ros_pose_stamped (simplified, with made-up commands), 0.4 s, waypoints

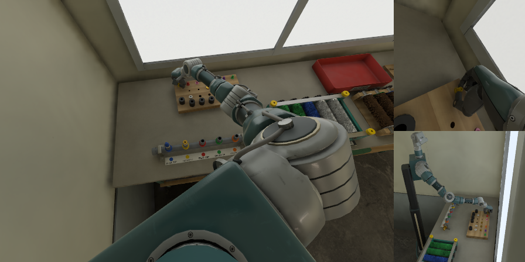R 667 -299 31, 1 -1 -100, 98 22 0, 3, tips 17 32 106, 19 57 108, 6 44 74, -10 40 66, -21 39 59. Base. Head -34 66. Camera 103 -38 755, 33 -23 -91, -57 -82 0
pose: {position: {x: 0.6673, y: -0.2991, z: 0.0313}, orientation: {x: 0.625, y: 0.780, z: -0.002, w: 0.006}}
gripper: {position: 0.0028}
thumb: {thumb_x: 0.0170, thumb_y: 0.0323, thumb_z: 0.1061}
index: {index_x: 0.0186, index_y: 0.0567, index_z: 0.1078}
middle: {middle_x: 0.0064, middle_y: 0.0436, middle_z: 0.0742}
ring: {ring_x: -0.0097, ring_y: 0.0404, ring_z: 0.0660}
little: {little_x: -0.0213, little_y: 0.0391, little_z: 0.0594}
base: {forward: 0.0000, left: 0.0000, turn_left: 0.000}
head: {pan: -0.602, tilt: 1.151}

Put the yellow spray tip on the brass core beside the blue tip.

pose: {position: {x: 0.6673, y: -0.2991, z: 0.0463}, orientation: {x: 0.623, y: 0.782, z: -0.004, w: 0.006}}
gripper: {position: 0.0000}
thumb: {thumb_x: 0.0180, thumb_y: 0.0358, thumb_z: 0.1049}
index: {index_x: 0.0196, index_y: 0.0527, index_z: 0.1058}
middle: {middle_x: 0.0064, middle_y: 0.0437, middle_z: 0.0689}
ring: {ring_x: -0.0097, ring_y: 0.0403, ring_z: 0.0607}
little: {little_x: -0.0203, little_y: 0.0401, little_z: 0.0552}
base: {forward: 0.0003, left: 0.0002, turn_left: 0.000}
head: {pan: -0.599, tilt: 1.149}
